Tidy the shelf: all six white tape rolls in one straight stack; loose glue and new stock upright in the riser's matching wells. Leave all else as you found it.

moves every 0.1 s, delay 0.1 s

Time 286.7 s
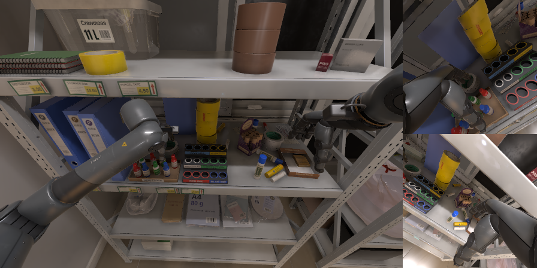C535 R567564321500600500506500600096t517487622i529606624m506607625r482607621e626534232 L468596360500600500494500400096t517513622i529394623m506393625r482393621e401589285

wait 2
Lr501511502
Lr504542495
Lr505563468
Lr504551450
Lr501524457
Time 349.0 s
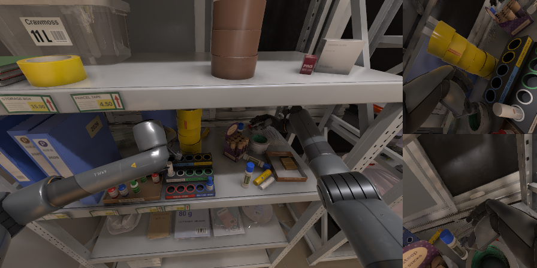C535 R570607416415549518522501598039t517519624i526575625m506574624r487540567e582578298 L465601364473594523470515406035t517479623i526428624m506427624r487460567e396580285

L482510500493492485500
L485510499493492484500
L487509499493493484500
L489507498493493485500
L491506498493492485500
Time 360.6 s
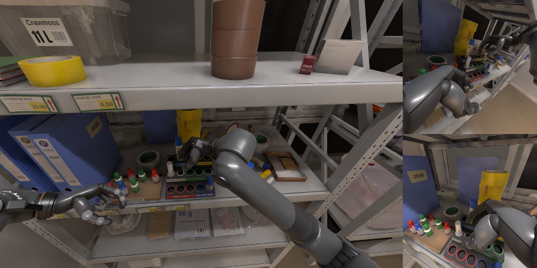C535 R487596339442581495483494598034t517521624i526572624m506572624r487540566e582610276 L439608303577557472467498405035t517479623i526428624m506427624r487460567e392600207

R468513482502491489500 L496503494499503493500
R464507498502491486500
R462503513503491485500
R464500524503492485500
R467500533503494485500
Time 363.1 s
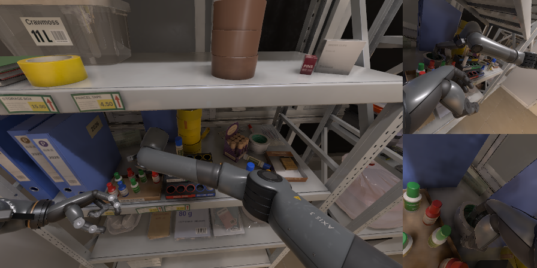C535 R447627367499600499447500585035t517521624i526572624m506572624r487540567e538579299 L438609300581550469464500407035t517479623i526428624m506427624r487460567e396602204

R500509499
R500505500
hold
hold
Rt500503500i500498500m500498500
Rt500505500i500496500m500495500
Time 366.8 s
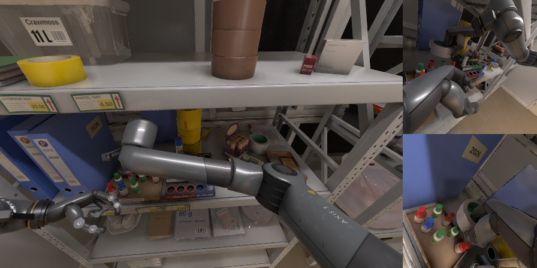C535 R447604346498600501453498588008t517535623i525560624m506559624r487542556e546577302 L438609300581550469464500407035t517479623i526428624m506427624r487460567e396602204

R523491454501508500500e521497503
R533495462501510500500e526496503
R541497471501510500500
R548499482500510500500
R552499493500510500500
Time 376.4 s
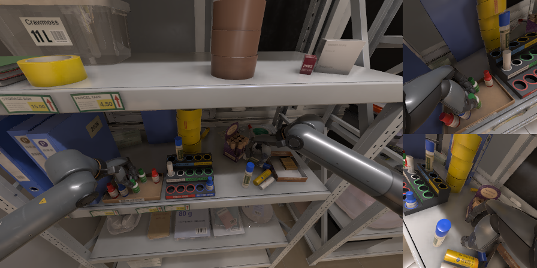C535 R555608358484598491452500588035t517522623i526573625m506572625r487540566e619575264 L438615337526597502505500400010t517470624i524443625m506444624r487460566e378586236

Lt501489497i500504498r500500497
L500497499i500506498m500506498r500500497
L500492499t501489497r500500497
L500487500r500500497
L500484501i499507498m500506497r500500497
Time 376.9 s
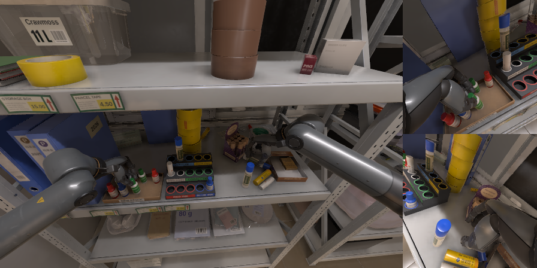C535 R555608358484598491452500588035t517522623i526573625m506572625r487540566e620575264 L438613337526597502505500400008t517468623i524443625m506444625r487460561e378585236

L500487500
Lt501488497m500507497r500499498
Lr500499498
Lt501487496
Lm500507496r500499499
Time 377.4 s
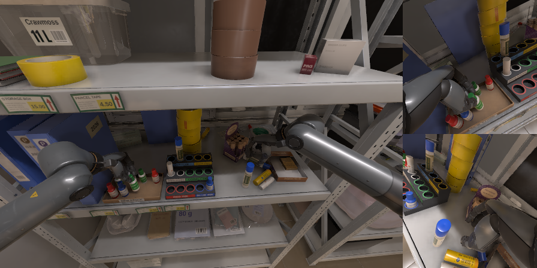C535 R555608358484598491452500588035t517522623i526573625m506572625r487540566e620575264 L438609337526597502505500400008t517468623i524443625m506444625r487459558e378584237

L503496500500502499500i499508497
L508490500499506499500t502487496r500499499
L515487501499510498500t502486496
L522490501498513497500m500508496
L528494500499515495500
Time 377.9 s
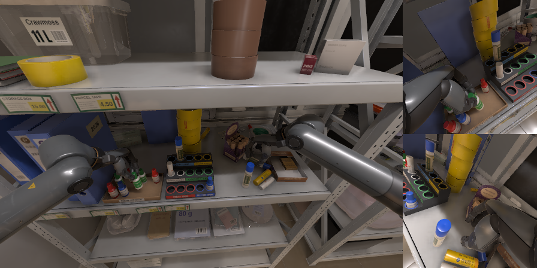C535 R555608358484598491452500588035t517522623i526573625m506572625r487540566e620575264 L443605337528596498494499400008t517468623i524443625m506444625r486458556e378583240

L531495499500516494500
L534495498501516494500
L536495497502516493500
L538495497503515492500
L540494497504515492500
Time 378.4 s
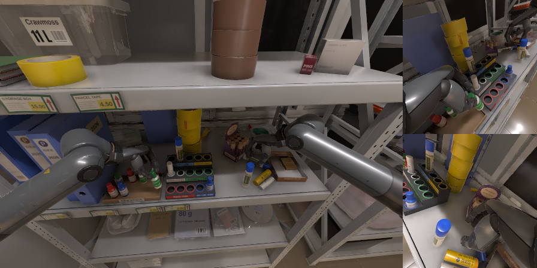C535 R555608358484598491452500588035t517522623i526573625m506572625r487540566e620575264 L461602336536593489465503406008t517468623i524443625m506444625r486457556e380584250

L543493499505515493500
L546493502505514495500
L548493508504514498500
L548494514504513502500
L545496520503513506500
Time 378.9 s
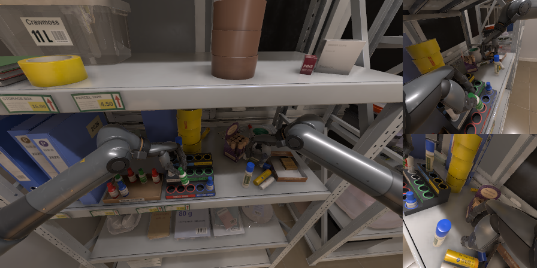C535 R555608358484598491452500588035t517522623i526573625m506572625r487540566e620575264 L486599338540591485441513420008t517468623i524443625m506444625r486457556e387590266

L542498524501512510500
L538499525500511512500
L534500525501510512500
L525502520501509510500
L515505513500506507500
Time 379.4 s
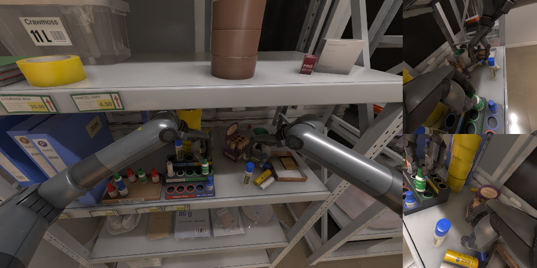C535 R555608358484598491452500588035t517522623i526573625m506572625r487540566e619575264 L506599350518596480424501435008t517468623i524443625m506444625r486457556e407585293

L506506506500503503500
R498499499 L501504502
L499501501
hold
R501500500
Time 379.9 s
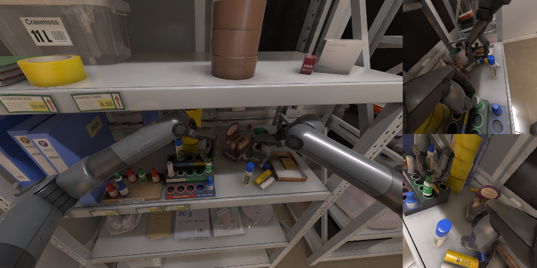C535 R555608358484598491452500588035t517522623i526573625m506572625r487540566e620575264 L509601352513597480421497439008t517468623i524443625m506444625r486457556e414583298

hold
hold
L499500499504500499500
L499500498508500498500
L499501498
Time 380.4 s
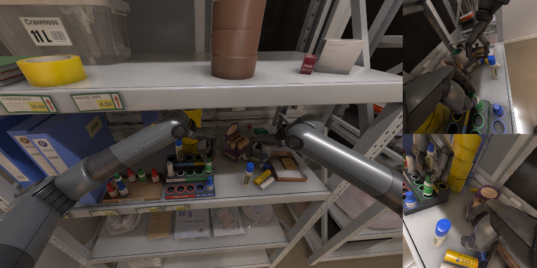C535 R555608358484598491452500588035t517522623i526573625m506572625r487540566e619575264 L509601352514598484421501439008t517468623i524443625m506444625r486457556e413583297

L500503499
L500505500
L501507500
L500508500
L500508500
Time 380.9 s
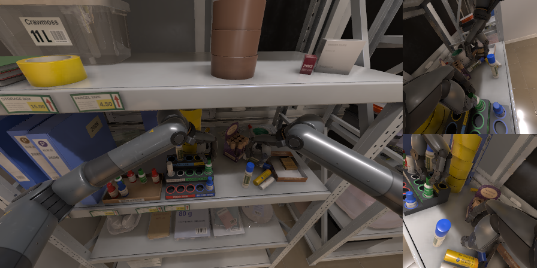C535 R555608358484598491452500588035t517522623i526573625m506572625r487540566e619575264 L509603352514598486421503439008t517468623i524443625m506444625r486457556e411585296

L500508499
L500507499
L500505500
hold
hold
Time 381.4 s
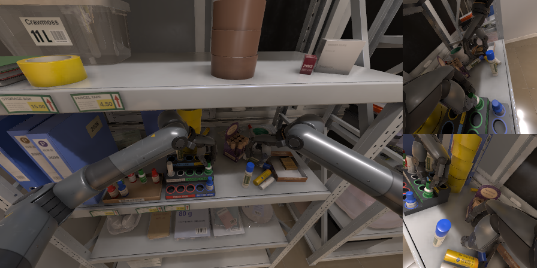C535 R555608358484598491452500588035t517522623i526573625m506572625r487540566e620575264 L509607352514598486421503439008t517468623i524443625m506444625r486457556e411587295

hold
Lt500493498i500504498m500504498
Lt500499500i500501500m500501500
Lt500501500i500499500m500499500
Lt500501500i500498500m500498500
Lt500502500i500498500m500497500
Lt500503500i500497500m500497500
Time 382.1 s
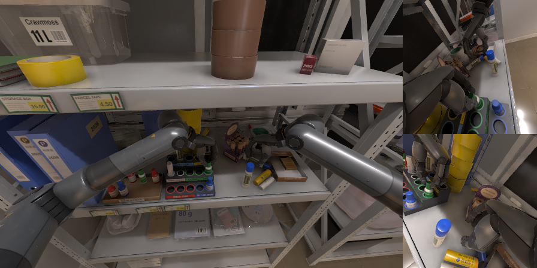C535 R555608358484598491452500588035t517522623i526573625m506572625r487540566e620575264 L509607352514598486421503439012t517470624i525441625m506442625r486457556e411587295

Lt500504500i501494500m500493500r500501504
Lt500502500r500502506
Lt500499500r500502508
hold
L500495499r500500504
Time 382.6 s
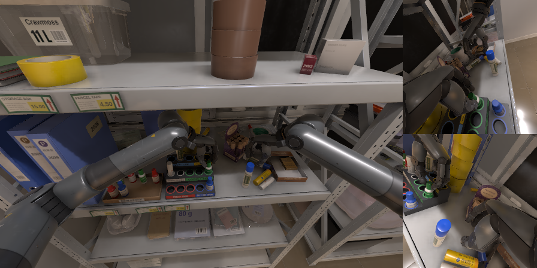C535 R555608358484598491452500588035t517522623i526573625m506572625r487540566e619575264 L509607352514598487421503439022t517473624i525435625m506435625r487460562e411587295

L500487499
L494481496501498498500t500505500i500495500m500495500
L482479489501494494500r500500501
L469482482501491490500
L458486478501489488500
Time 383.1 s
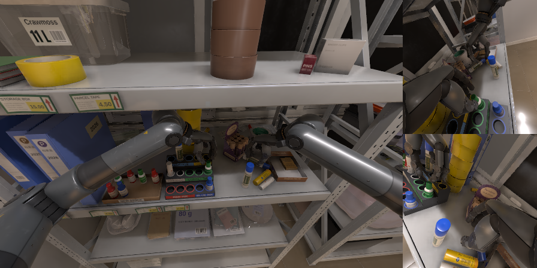C535 R555609358484598491452500588035t517522623i526573625m506572625r487540566e619575264 L505600350519597488424507436027t517475624i526431625m506431625r487460566e407586292

R498499499 L451491478501487489500
L449496482500485493500
L449502489499485498500
L450506496499485502500
L450509503498485506500
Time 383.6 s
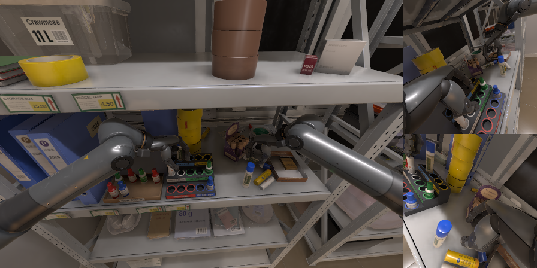C535 R555608358484598491452500588035t517522623i526573625m506572625r487540566e620575264 L481596341536593497444519419030t517477624i526430625m506430625r487460567e386587267

L449511509498486509500
L450512513498489511500
L451512515498490512500
L452511518498491512500
L453510519498491512500
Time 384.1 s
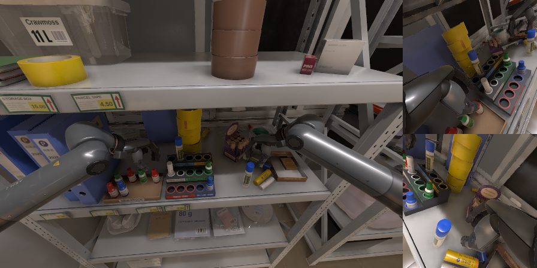C535 R555608358484598491452500588035t517522623i526573625m506572625r487540566e620575264 L454602346521598501463509408030t517477624i526430625m506430625r487460567e379579254

L458508518498491512500
L466507516499490511500
L477505511500492508500
L489502505500496504500
hold
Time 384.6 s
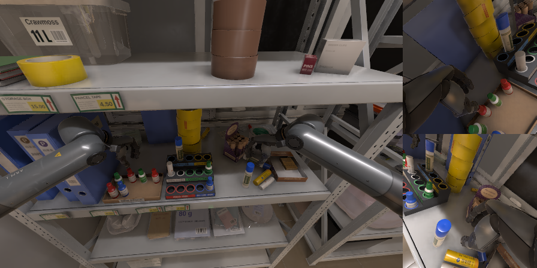C535 R555608358484598491452500588035t517522623i526573625m506572625r487540566e620575264 L433606354502600500477501403030t517477624i526430625m506430625r487460567e378575255

hold
hold
hold
L498507492
L496513485
L497515487
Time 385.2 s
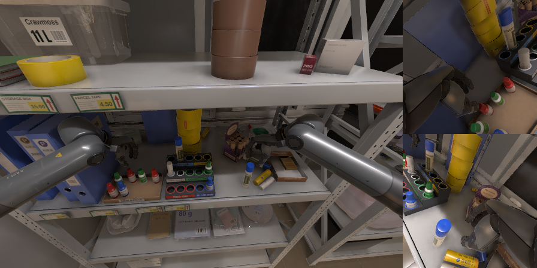C535 R555608358484598491452500588035t517522623i526573625m506572625r487540566e619575264 L432607353500600500478500402030t517477624i526430625m506430625r487460567e377574254

L498516493
L500514498
L500511500
L500506501
hold
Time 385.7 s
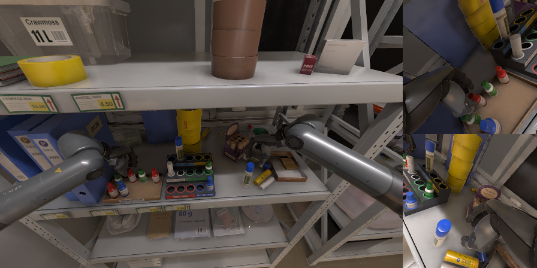C535 R555608358484598491452500588035t517522623i526573625m506572625r487540566e620575264 L431615350501600500478500402030t517477624i526430625m506430625r487460567e377576249

hold
Lt500497500i500504500m500504500
Lt500495500i499506500m500506500
Lt500495500i499506500m500506500
Lt500495500i499506499m500506499
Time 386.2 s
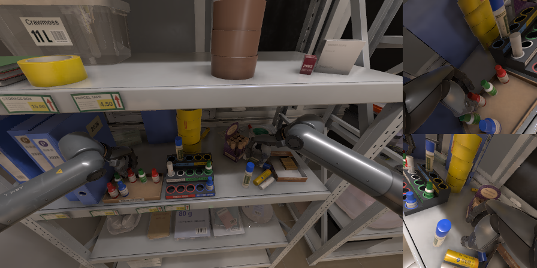C535 R555608358484598491452500588035t517522623i526573625m506572625r487540566e620575264 L431615350501600500478501402025t517474624i525433625m506433625r487460567e377577250

Lt500496500i499506499m500506499
Lt500496500i499506500m500506500
Lt500496500m500505500
Lt500495500i500504500m500505500
Lt500497499i500502499m500501499
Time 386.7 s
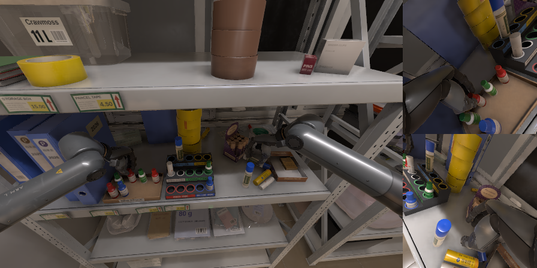C535 R555608358484598491452500588035t517522623i526573625m506572625r487540566e620575264 L431615350501600500478501402011t517469624i525441625m506442625r487460567e377577250

Lt501491497i500504498m500503498r500500498
Lt501486495i499507497m500506496r500500497
Lt501485495m500507497
L501499500t501485495i499508497m500508497r500500497
L501494500r500500497
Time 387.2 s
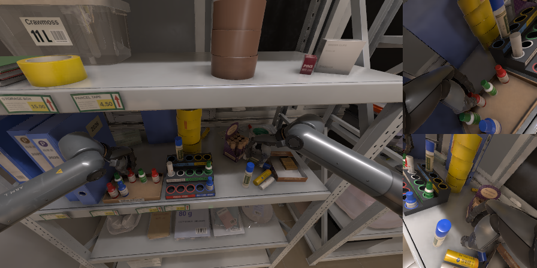C535 R555608358484598491452500588035t517522623i526573625m506572625r487540566e620575264 L431615350500600500478500402008t517466623i525442624m506442624r487460564e377577249

L500489500
L500485500r500500497
L500485500
L500490500
Lr500499498
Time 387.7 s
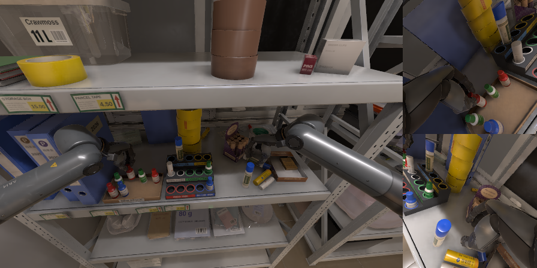C535 R555608358484598491452500588035t517522623i526573625m506572625r487540566e619575264 L431609350500600500478501402008t517466623i525442624m506443625r487460560e377574250

hold
hold
L503496494499504500500t502486496r500499498
L508492487498509501500
L513491480497514501500
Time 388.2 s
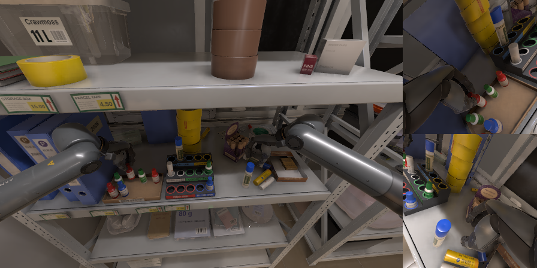C535 R555608358484598491452500588035t517522623i526573625m506572625r487540566e620575264 L432608348500600499474500403008t517467623i524442624m506443625r487458557e376574250

L517493476497517500500
L518495474496518499500
L518497475496519498500
L518498477496519497500
L518498479496518496500
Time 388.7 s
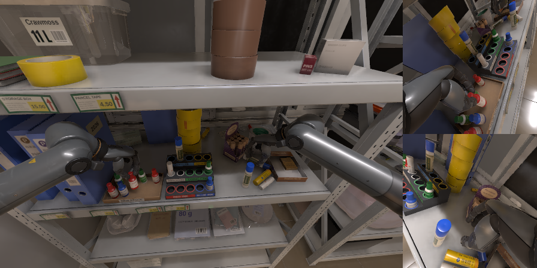C535 R555608358484598491452500588035t517522623i526573625m506572625r487540566e619575264 L441605336500600494445495417008t517467623i524442624m506443625r486458556e375571247

L517498482496517495500
L516499485496517494500
L515500488496517493500
L515500491496517492500
L514501493496517492500
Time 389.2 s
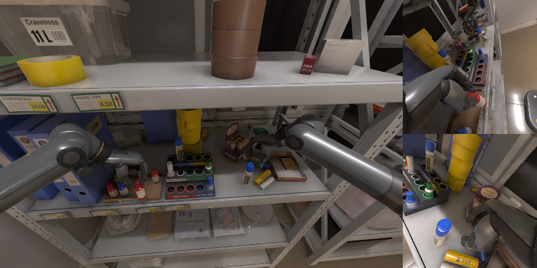C535 R555608358484598491452500588035t517522623i526573625m506572625r487540566e619575264 L450605327507599486420497440008t517467623i524442624m506443625r486458556e376574248

L513501496496516491500
L513501498497516491500
L513501500498517492500
L512501501499517493500
L512501503500517494500
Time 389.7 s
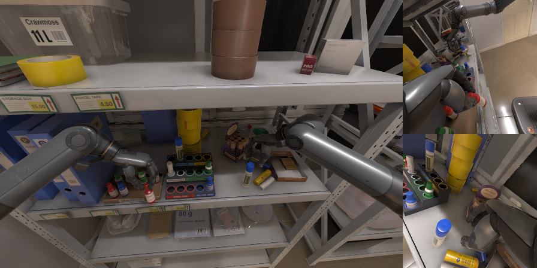C535 R555608358484598491452500588035t517522623i526573625m506572625r487540566e620575264 L458605325516596477406508468008t517467623i524442624m506443625r486458556e380582256

L512501505501517495500
L512501506503518496500
L512501506504518497500
L511500507505518498500
L510500507507517499500
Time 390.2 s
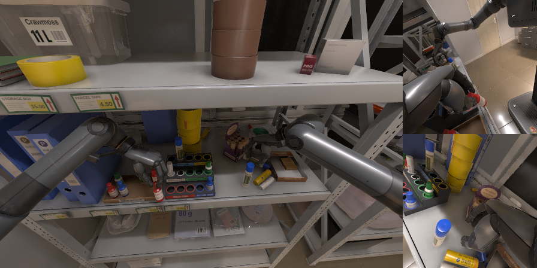C535 R555608358484598491452500588035t517522623i526573625m506572625r487540566e620575264 L464606328515596476401516501008t517467623i524442624m506443625r486458556e388587268

L510500507508517500500
L510500508508517501500
L509500508508516502500
L509500508509516502500
L508500508509516502500
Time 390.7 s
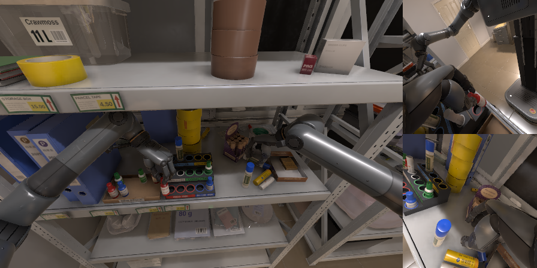C535 R555608358484598491452500588035t517522623i526573625m506572625r487540566e619575264 L469606332508599486407512534008t517467623i524442624m506443625r486458556e395588280

L507500507509516502500
L507500506508515501500
L505504505506512501500
L503507503504507501500
L500506501502503501500e500498501
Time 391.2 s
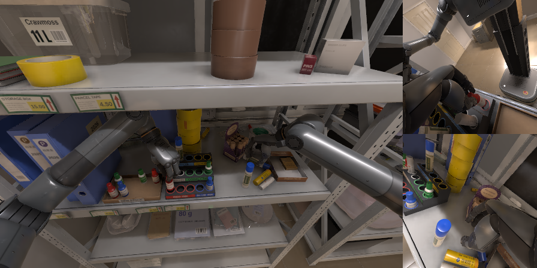C535 R555608358484598491452500588035t517522623i526573625m506572625r487540566e619575264 L472607336503600499419504559008t517467623i524442624m506443625r486458556e402587287

Le497494501
hold
hold
hold
L501500500
hold
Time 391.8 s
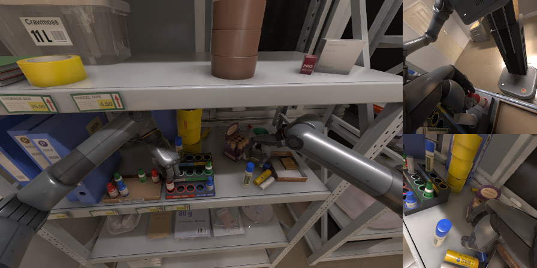C535 R555608358484598491452500588035t517522623i526573625m506572625r487540566e619575264 L472608336503600500420502560008t517467623i524442624m506443625r486458556e401585288

hold
L501500499500501500500
hold
hold
hold
